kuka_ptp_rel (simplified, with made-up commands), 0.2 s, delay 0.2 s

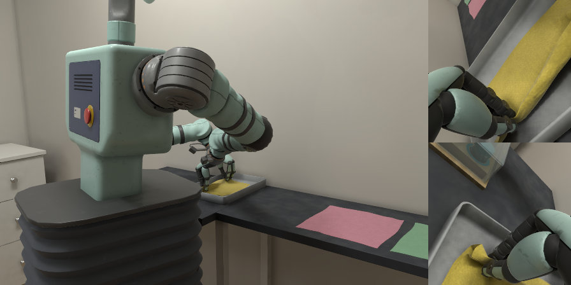R joints 70 -1 -77 61 90 -51 -9, 383 216 24, 0 0 -100, -4 100 0, 0, tips 11 30 106, 15 40 104, 4 39 105. L joints 29 39 -16 81 93 -80 -38, 520 266 24, 13 3 -99, -37 93 -2, 0, tips 12 -32 105, 18 -41 105, 4 -40 106. Torso joints 284. Base. Camera -338 -905 429, 56 81 -18, 82 -57 -2

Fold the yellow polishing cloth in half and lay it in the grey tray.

R: PTP_REL {A1 0.19, A2 0.38, A3 0.01, A4 0.70, A5 -0.03, A6 -0.19, A7 0.54}
L: PTP_REL {A1 0.24, A2 0.07, A3 -0.12, A4 0.18, A5 0.04, A6 -0.15, A7 0.44}
L: GRIP(0.1)
